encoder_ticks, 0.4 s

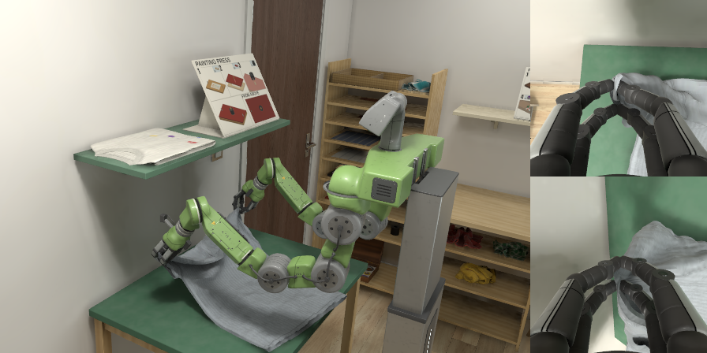R joints 3 13 48 68 144 115 -41, 687 -224 1013, 57 0 -82, -82 0 -57, 0, tips 18 -2 147, 18 7 148, -18 6 148, -18 -8 148. L joints 12 8 55 66 45 -115 119, 667 290 1014, 58 0 -82, 0 -100 0, 0, tips 16 3 147, 18 -13 148, -18 -6 147, -18 3 147. Torso joints 686. Base. Camera -359 1483 1854, 45 -83 -33, -87 -50 5
2085,2195,2591,2827,3681,3360,1583,0,18,-2,147,18,7,148,-18,6,148,-18,-8,148,2183,2136,2672,2798,2559,741,3397,0,16,3,147,18,-13,148,-18,-6,147,-18,3,147,686,0,0,2048

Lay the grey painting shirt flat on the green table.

2086,2194,2592,2826,3682,3360,1583,0,18,30,124,18,-38,111,-18,-41,110,-18,39,111,2184,2132,2678,2795,2557,744,3395,0,18,-29,124,18,33,114,-18,37,113,-18,-41,110,640,0,0,2048
